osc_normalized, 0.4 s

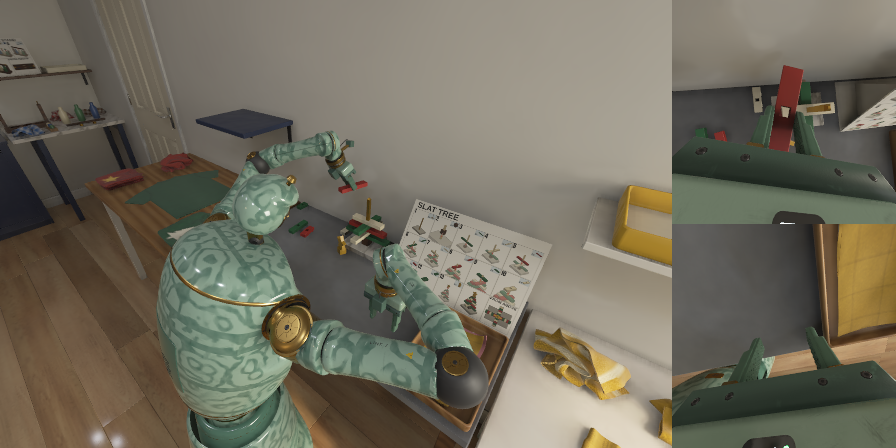R 393 -247 102, 0 0 -100, 21 -98 0, 59. L 634 196 270, 49 -4 -87, -7 -100 0, 27. Base. Camera -44 -625 789, 50 67 -55, 80 -60 -1

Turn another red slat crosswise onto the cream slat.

[0.000, 0.000, 0.000, 0.000, 0.000, 0.000, -0.08, 0.084, -0.370, -0.002, -0.001, -0.009, 0.342, 0.59, 0.000, 0.000, 0.000]
